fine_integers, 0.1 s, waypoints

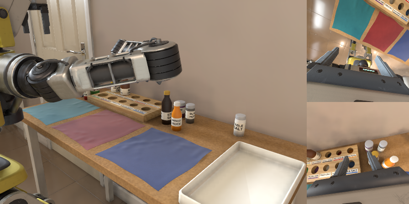R 475 -285 181, 76 -14 -64, -18 -98 0, 55. L 260 102 376, 0 0 -100, 0 -100 0, 110. Base. Camera -367 -769 426, 82 47 -33, 50 -87 0
47459,-28476,18116,27678,-2474,12941,5531,25976,10236,37553,31392,19,-2,11000,0,0,0

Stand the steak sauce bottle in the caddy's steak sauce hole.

46395,-32270,16318,27552,-2781,12886,5531,26031,10243,37539,31397,20,-3,11000,19,-8,-4
